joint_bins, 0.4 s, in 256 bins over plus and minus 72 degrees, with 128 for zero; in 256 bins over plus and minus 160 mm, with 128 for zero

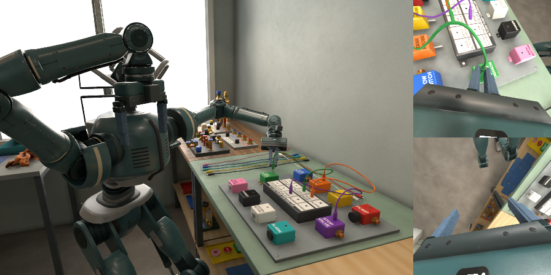R joints 156 45 -110 107 -38 105 -119, 300 -189 367, 0 0 -100, 0 100 0, 110. L joints 27 96 -38 91 141 -71 94, 398 435 95, 24 -67 -71, -94 -33 -1, 10. Torso joints 294. Base. Camera 750 -601 519, -54 80 -27, 83 55 -3

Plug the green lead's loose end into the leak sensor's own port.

128 128 128 128 128 128 128 255 127 127 126 127 128 130 125 0 128 128 128 128
